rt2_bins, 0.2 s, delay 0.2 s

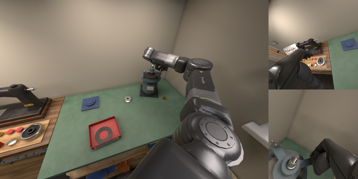R 396 -702 254, -2 -23 -97, -46 -86 21, 0, tips 21 44 80, 17 49 125, 6 44 74, -10 40 66, -22 38 59. L 531 146 418, 0 0 -100, -100 0 0, 96, tips 15 12 123, 21 -106 124, 4 -106 125, -13 -107 122, -28 -104 102. Base. Head -44 40. Camera 59 -61 647, 54 -53 -65, -69 -72 1

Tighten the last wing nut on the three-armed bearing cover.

0 125 134 128 128 128 128 255 128 128 128 128 128 128 128 128 128 128 128 128 128 128 128 128 128 128 128 128 128 0 128 128 128 128 128 128 128 128 128 128 128 128 128 128 128 128 128 128 128 128
